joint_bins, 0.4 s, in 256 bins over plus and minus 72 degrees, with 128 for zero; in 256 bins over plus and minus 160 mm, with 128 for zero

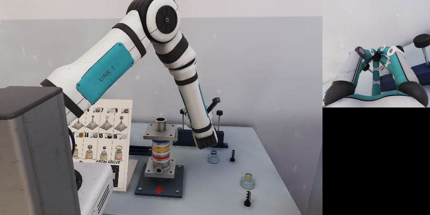R joints 46 46 111 126 76 19, 642 -322 169, 100 9 1, 1 0 -100, 15, tips 0 -15 147, 18 -6 148, 9 13 146, -10 13 147, -19 -7 148. Torso joints 688. Base. Camera -326 -287 520, 94 11 -34, 11 -99 -1

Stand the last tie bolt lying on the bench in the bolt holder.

128 128 128 128 128 128 38 128 123 127 133 126 128 131 132 128 125 132 128 123 126 128 128 128 128 128
